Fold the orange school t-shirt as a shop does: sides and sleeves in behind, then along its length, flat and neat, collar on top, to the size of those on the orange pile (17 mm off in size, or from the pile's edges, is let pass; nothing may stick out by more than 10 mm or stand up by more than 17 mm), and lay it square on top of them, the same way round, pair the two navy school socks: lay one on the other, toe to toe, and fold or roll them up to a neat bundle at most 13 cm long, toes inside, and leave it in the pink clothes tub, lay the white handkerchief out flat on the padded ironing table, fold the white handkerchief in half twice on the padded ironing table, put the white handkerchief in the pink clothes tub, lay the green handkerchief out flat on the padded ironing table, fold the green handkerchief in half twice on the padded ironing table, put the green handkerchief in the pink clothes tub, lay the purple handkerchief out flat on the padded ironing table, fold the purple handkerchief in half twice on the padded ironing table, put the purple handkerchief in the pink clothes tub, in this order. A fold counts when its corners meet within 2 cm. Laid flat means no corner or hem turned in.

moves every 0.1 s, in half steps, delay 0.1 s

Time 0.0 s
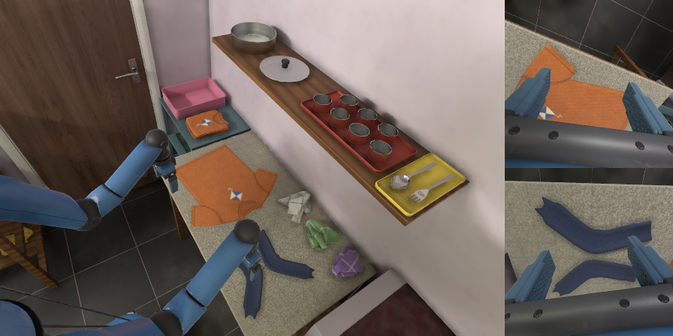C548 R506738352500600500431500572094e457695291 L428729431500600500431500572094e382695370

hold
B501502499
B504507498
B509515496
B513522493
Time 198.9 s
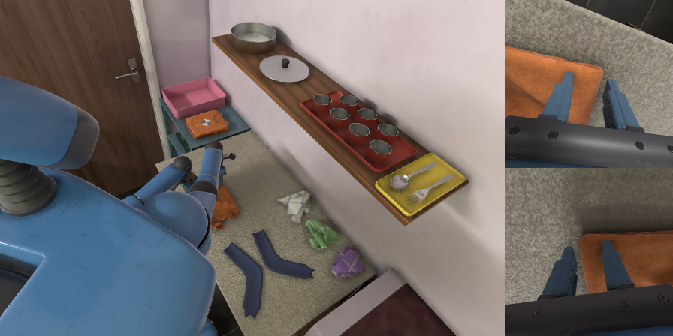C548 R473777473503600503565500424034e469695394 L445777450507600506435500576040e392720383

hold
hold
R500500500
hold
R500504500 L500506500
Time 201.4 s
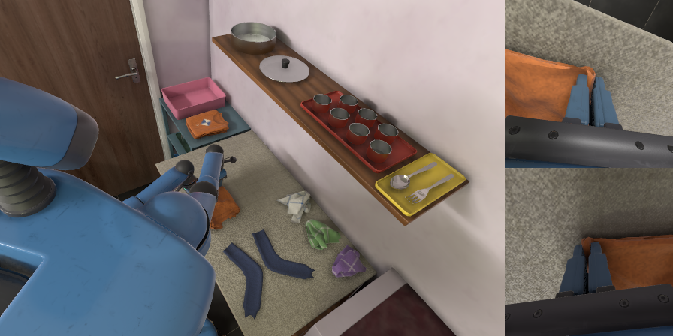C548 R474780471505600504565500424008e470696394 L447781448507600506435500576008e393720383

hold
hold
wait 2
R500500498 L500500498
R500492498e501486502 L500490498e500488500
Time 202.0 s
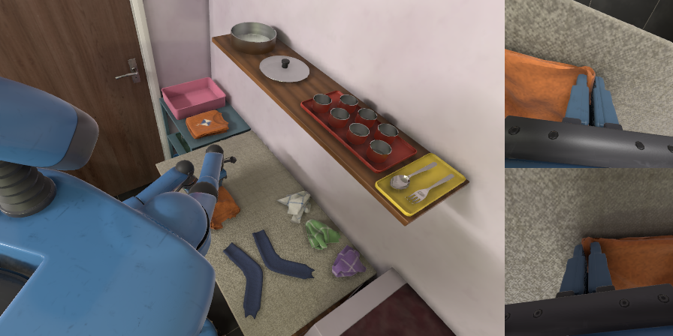C548 R474780471505600504565500424008e470696394 L447781448507600506435500576008e393720383

R500478498e501468504 L500476500e500472500
R502462499e501460502 L500464500e500460500
R500450498e501462496 L500452500e500458500
R500444500e500464494 L500444500e500456500
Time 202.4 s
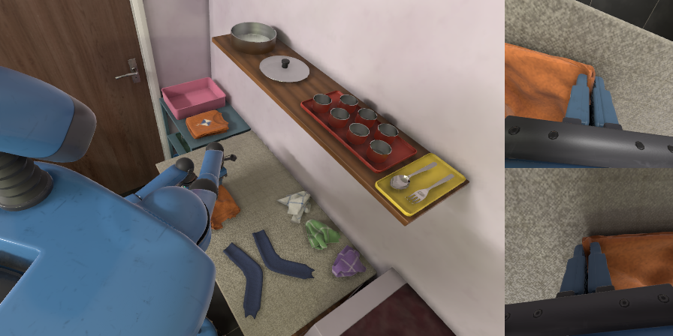C548 R475776471505600503565499424008e470691394 L448776448506600505435500576008e393715383

R498450500e501462496 L500448500e500458500
R500456500e500460500 L500458500e500460500
R500460500e500458500 L500462500e500460500
R500460500e501456502 L500460500e500460500
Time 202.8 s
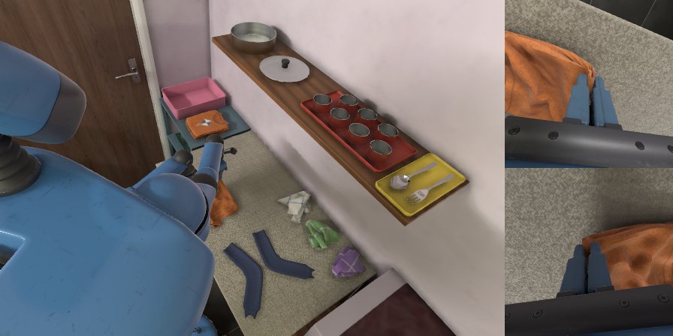C548 R474764471505600503565500424008e470683393 L448765448507600505435500576008e393705383

R500458500e500458502 L498458500e500460500
R500456500e500460500 L498458500e500460500
R500460498e500460500 L500460498e500460500
R500462498e500458502 L500460498e500460500
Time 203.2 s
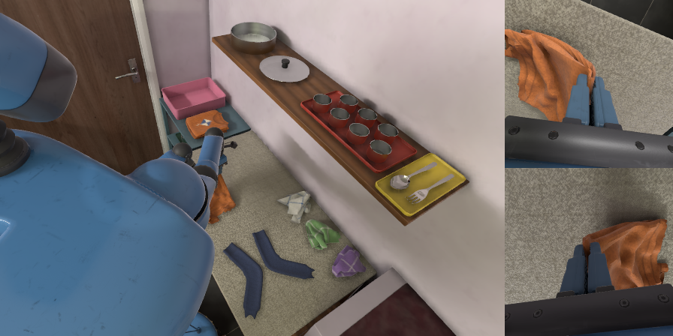C548 R474755471505600503565500424008e470673393 L447755448506600505435500576008e393696383

R500462500e500456502 L500460500e500460500
R500466500e500452506 L500468500e500460500
R500478500e500458508 L500480500e500468500
Re501480504
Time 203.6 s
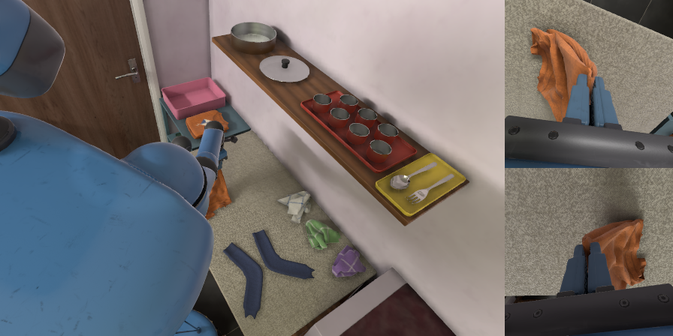C548 R475747471505600503565500424008e470664393 L448747448506600505435500576008e393687383

hold
R500498500 L500498500
hold
hold
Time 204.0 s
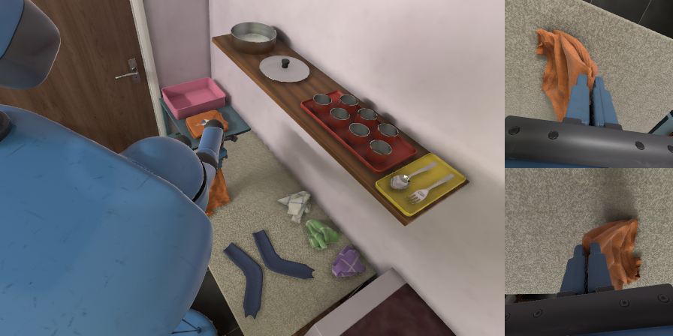C548 R475746471505600503565500424008e470661394 L448746448506600505435500576008e393685383

hold
R503478497503500503500 L503476497505500503500
R505456495508500508500 L505456495509500506500
R508448492510500509500 L508448494510500509500
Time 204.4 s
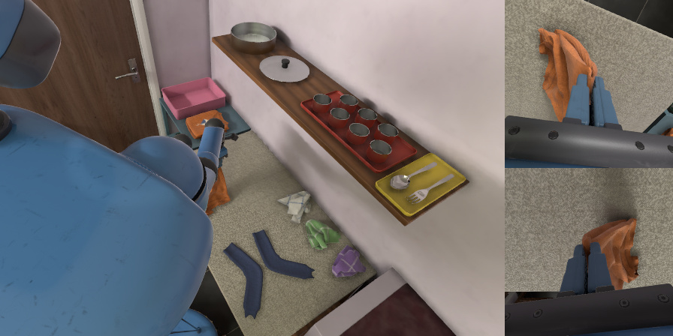C548 R475743471503600505565502424008e470664391 L448743448505600508435497576008e394686382

R510446492510500509500 L508446492510500509500
R508446494510500511500 L508444494510500509500
R507446496510500511500 L507446496510500509500
R507446496510500509500 L507446498510500509500
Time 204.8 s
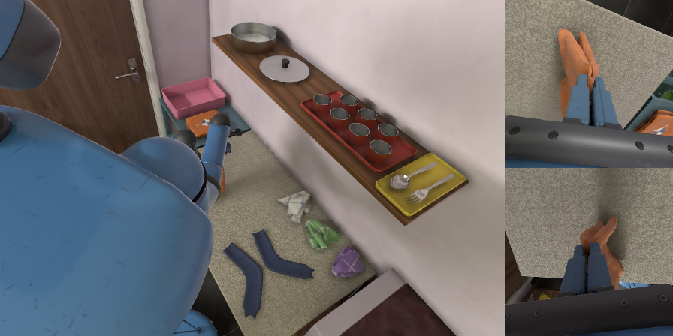C548 R477731470495599513564513425008e472674383 L450731446498599516435487575008e396686380

R507448496510500509500 L507446496510500509500
R501458496508508508500 L497458505510508509500
R492474498507516506500 L484474515509516506500
R488480499507520504500 L474480522507520506500
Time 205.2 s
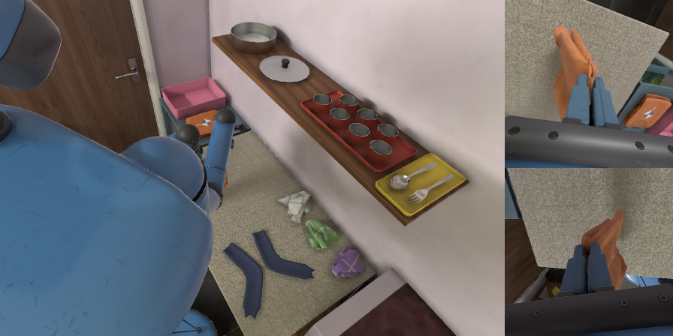C548 R478721469490597521560523423008e474677379 L450721447493597524440477576008e399685379

R485480500509522504500 L471482524507522506500
R485482500509522504500 L473482524507522504500
R487482501507522504500 L476480523509522504500
R488482499507522504500 L476480523509522504500
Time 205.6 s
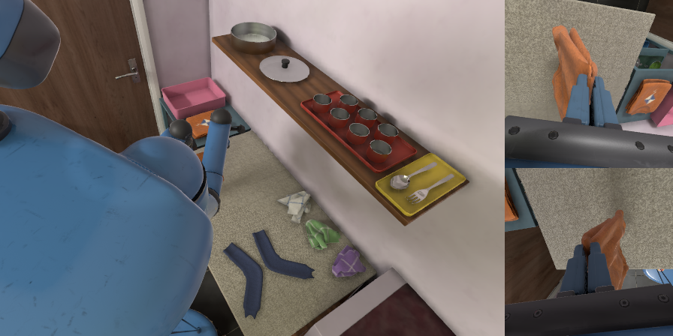C548 R475717469491595529546529416007e473680375 L444717452495595530454471584008e396686379

R488480499509522506500 L476482523509520504500
R488480499509520506500 L476482523509520504500
R488482499507520504500 L476480523507522504500
R488486497508522502500 L480486522507522504500
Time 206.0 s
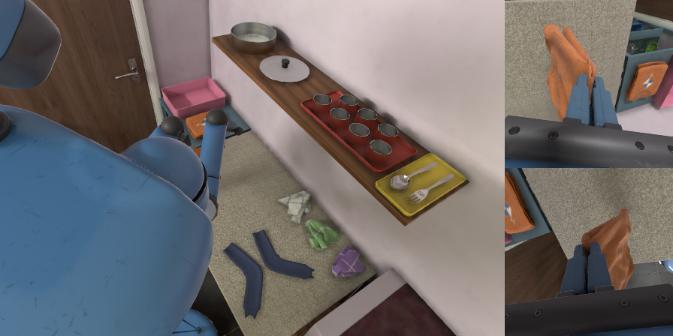C548 R472713469493593536530536412007e471683372 L439713458497593537469464588008e392687379

R489492495506524501500 L486492521508524502500
R490496491506524501500 L488496522506524500500
R490496491506524500500 L491496520506524500500
R490496491506526500500 L491494520506524500500
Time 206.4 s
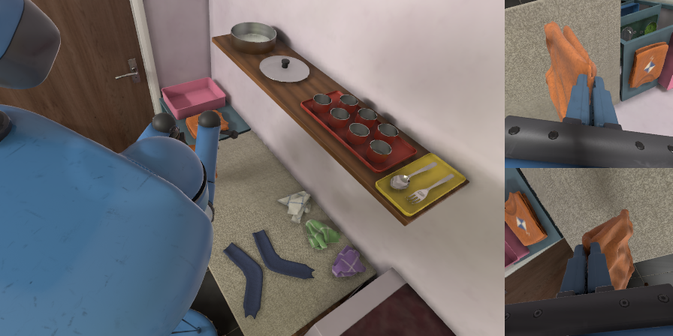C548 R469711467500591542512541410007e468686368 L435711463504591542488459590008e388689379

R490494491506526500500 L491494520506524500500
R490496491506524500500 L489496520506524501500
R490496491506524500500 L489496520506524500500
R492494492506524500500 L491496520506524500500
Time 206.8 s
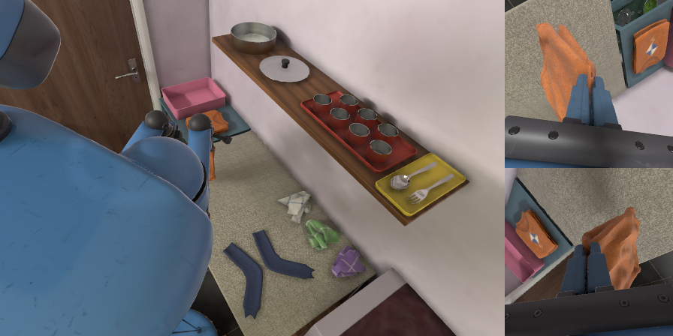C548 R467710466508589545496545411007e466687365 L433710467511589544503455589008e386689380

R490496491506524501500 L491494520506524500500
R490496491504524501500 L491494520506524500500
R490496491504524499500 L489496520506524500500
R493496494504516499500 L492498515504516501500
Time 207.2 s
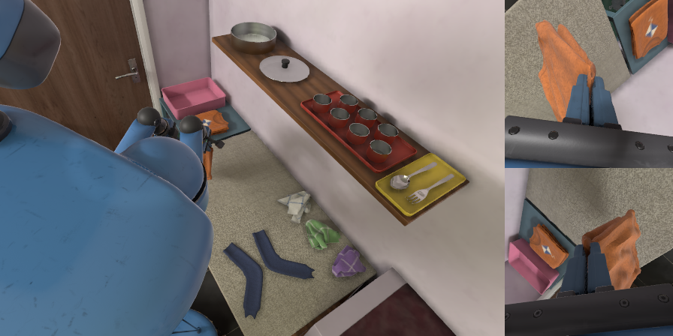C548 R465709464518587546478549416007e463688363 L431709473521586546521450584008e383690381

L497498503502506500500
hold
R502500499
hold
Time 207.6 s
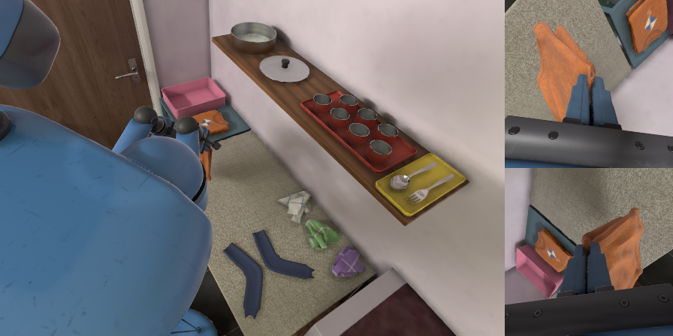C548 R465709463519586547476550417007e462689362 L430709473522586546524450583008e382690381

hold
hold
hold
hold
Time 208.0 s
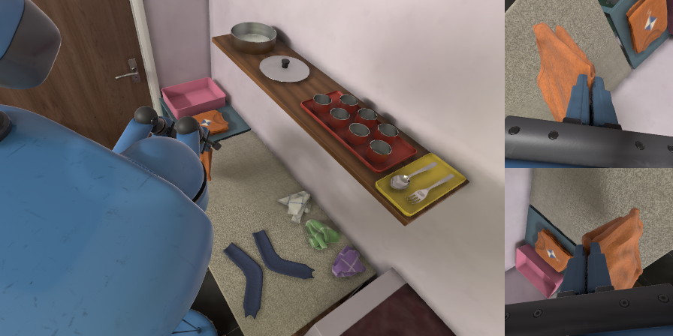C548 R465709463519586547476550417007e463689362 L430709473522586546524450583008e382690381

hold
hold
hold
hold
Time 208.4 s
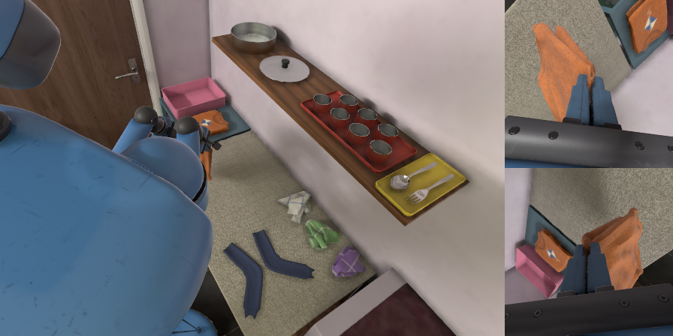C548 R465709463519586547476550417007e463689362 L430709473522586546524450583008e382690381

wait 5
B501502499
B503506497
B505511494
B508515491
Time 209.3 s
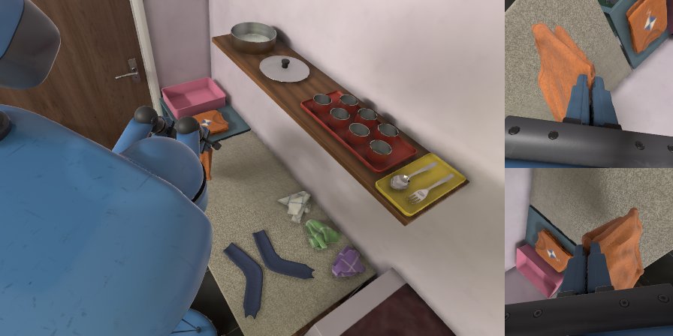C548 R465709464519586547476550417007e462689363 L430709473522586546524450583008e382690382

B511520488
B513525486
B515529483
B518533481
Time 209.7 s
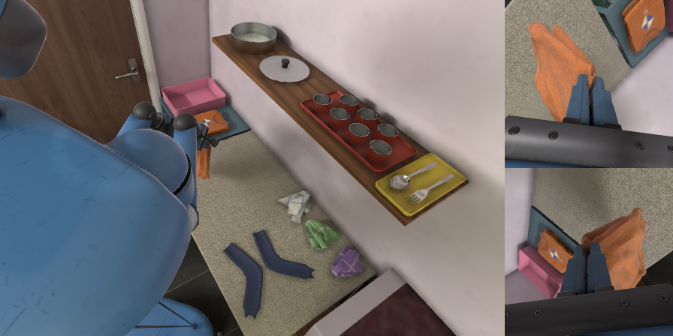C548 R463709468520586546473550418007e456689368 L429709479524586545527450582008e377690390

B520537478
B522541476
B524545474
B526548472
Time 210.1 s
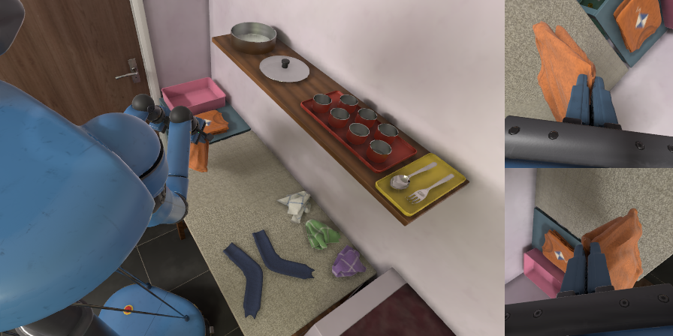C548 R459709478524586544467550420007e443689380 L426709492527586543533450580008e366690409

B528551471
B529553469
B531556467
B532558466
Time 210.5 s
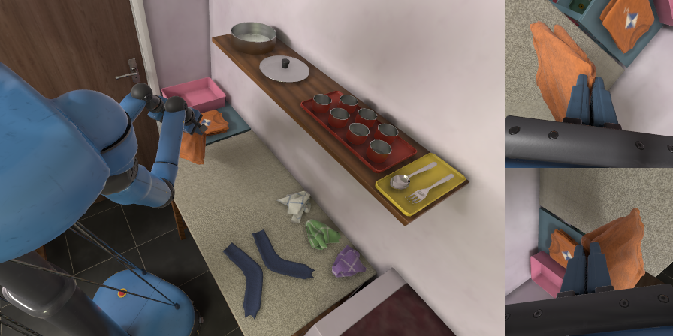C548 R455709490527586542460550423007e433689391 L423709506531586541540450577008e358690425

B533560465
B533561464
L500500502 B534562464
B535563464
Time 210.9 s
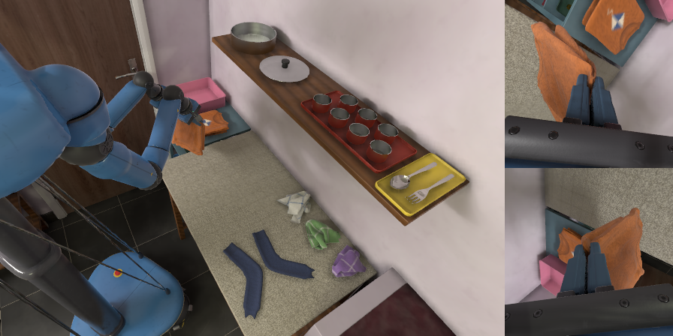C548 R452709505532586539452550428007e419689409 L422709524535586537548450572008e349690451

B535563463
B535563463
B535563463
B534562464
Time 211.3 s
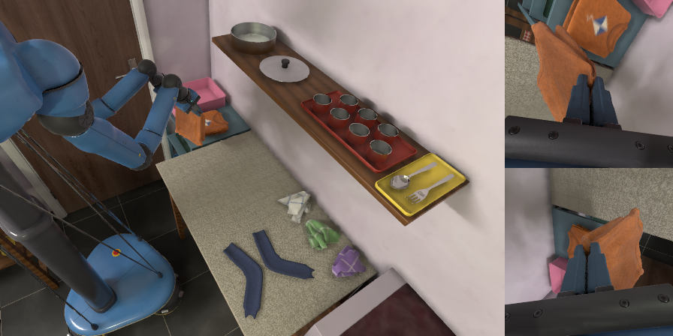C548 R450709521536586535444550434007e407689430 L423709544539586533556450566008e342690480

B534561464
B533559465
B532558466
B530556468
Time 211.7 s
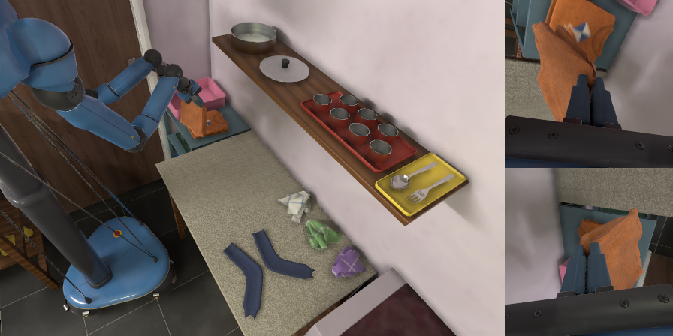C548 R451709537540586531437550440007e398689451 L426709563543586528563450559008e338690508

B529553469
B528550470
B526548472
B523544475
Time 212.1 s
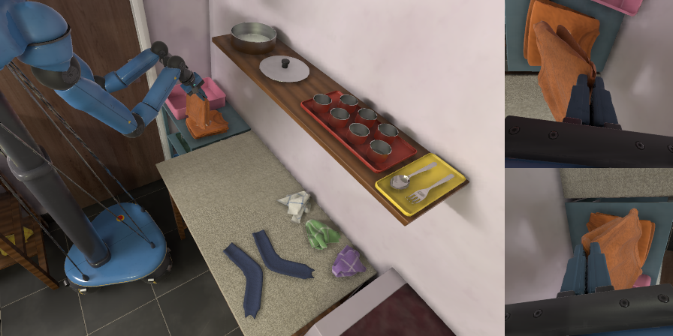C548 R453709551543586527432550447007e391689471 L431709579545586524568450553008e338690533

B522541476
B520537478
B518533481
B515528484
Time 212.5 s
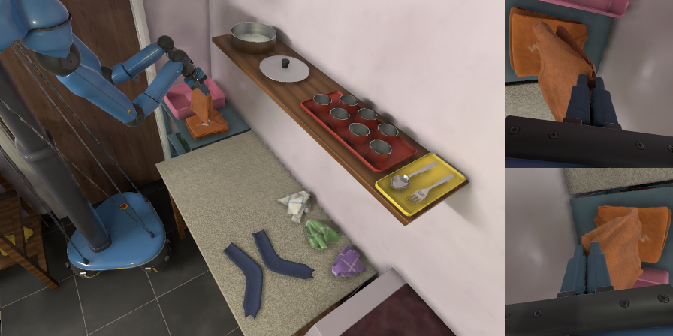C548 R455709562545586523428550452007e388689486 L435709591547586520572450548008e339690552

B513525486
B510520488
B508515491
B505510494
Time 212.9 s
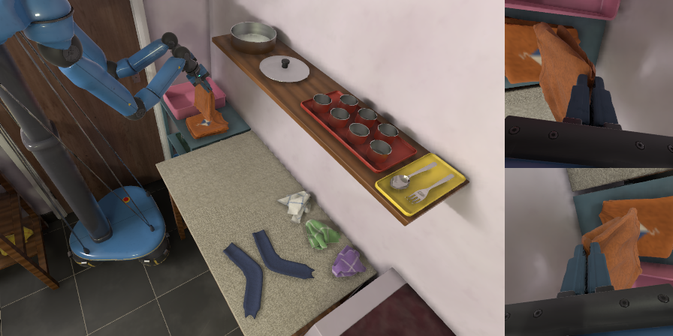C548 R457709568546586521426550455007e386689495 L438709599548586518574450545008e341690564

B503506497
hold
hold
hold
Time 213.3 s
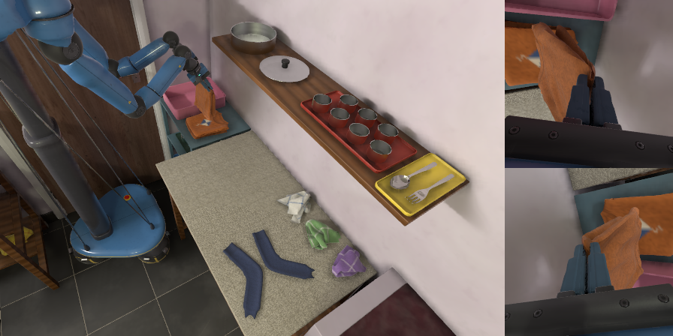C548 R457709570546586521425550456007e386689498 L439709600548586517575450544008e341690567

hold
hold
hold
hold
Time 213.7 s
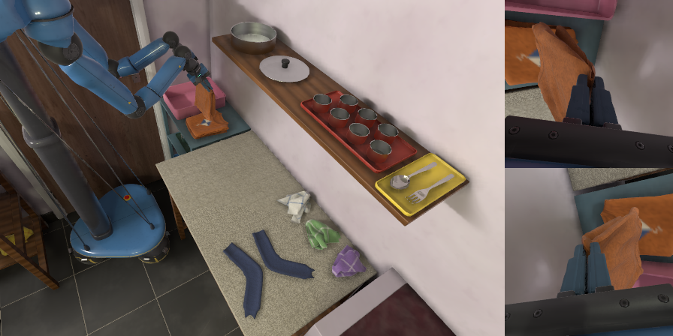C548 R457709569546586521425550456007e386689498 L439709600548586518575450544008e341690567

hold
hold
hold
R515504506500500498500 L517504506500500498500
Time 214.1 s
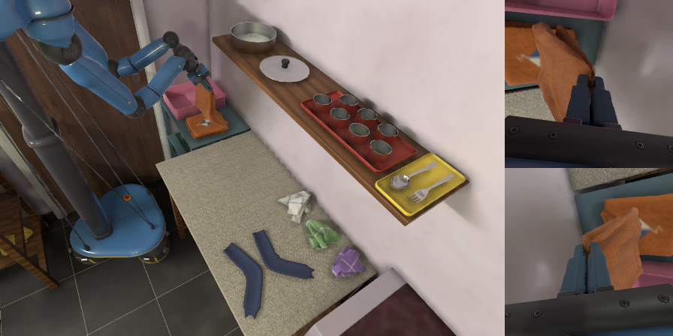C548 R457709569546586521425550456007e386689498 L439709600548586518575450544008e341690567

R532508512503502497500 L533510515503502497500
R539510516503502497500 L539512516503502497500
R539512516503502495500 L541510517503500495500
R540510514 L539510516503500495500
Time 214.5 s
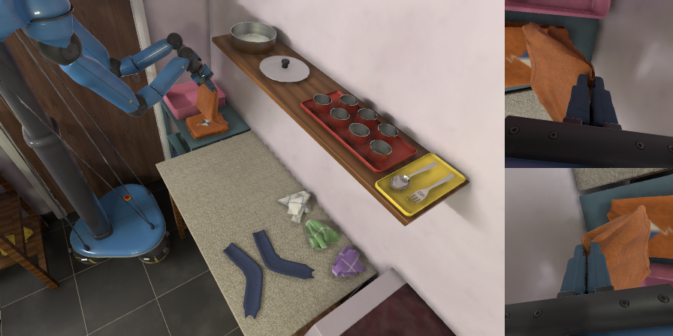C548 R463711571548585522426552458007e388687499 L445711602549585518574448542008e344688568

R536510513501500494500 L538510514501502494500
R536508513503500495500 L538510514501502494500
R536510513503502495500 L537508516503502495500
R536510513503502495500 L537508516
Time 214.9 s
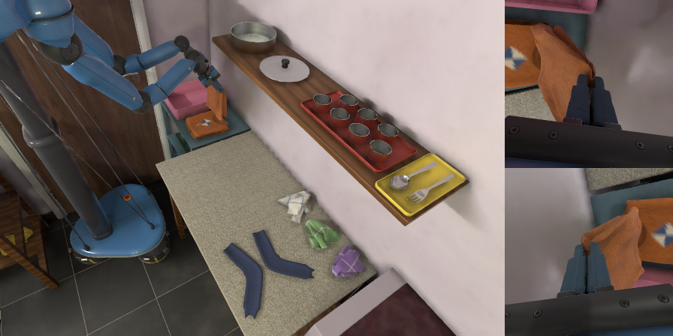C548 R472714575551583523428556459007e392684502 L454714606553583519572444541008e349684570

R538510514503502497500 L538510514503500497500
R538510514503502497500 L538510514503500495500
R537510516503502495500 L538510514503502495500
R535510515503500495500 L537508516503502495500
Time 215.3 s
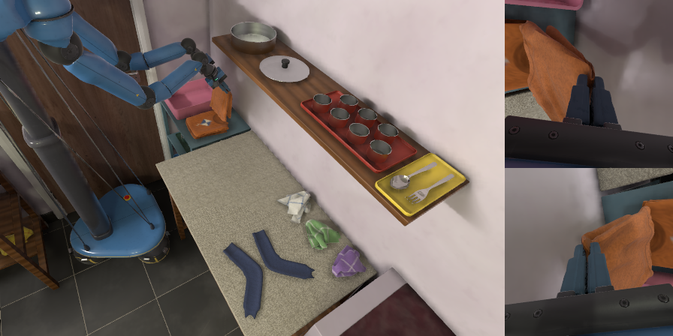C548 R480716578554581524429559461007e396681505 L463716610555581521571441539008e355680572

R534510513501500494500 L535512515503502495500
R525522508504502493500 L527524509503502495500
R514536503504502493500 L516536504504500493500
R508540500504502493500 L510540502504500491500
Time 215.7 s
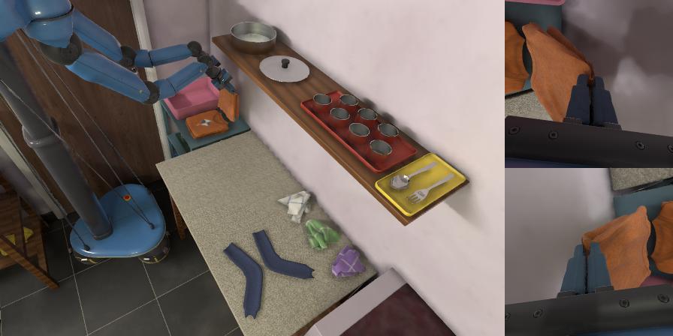C548 R488720581557578525431563463007e400677507 L471720613558578522569438537008e360675574

R508536502504500491500 L508536502504502491500
R504522501503500495500 L504522501
R500506500
hold
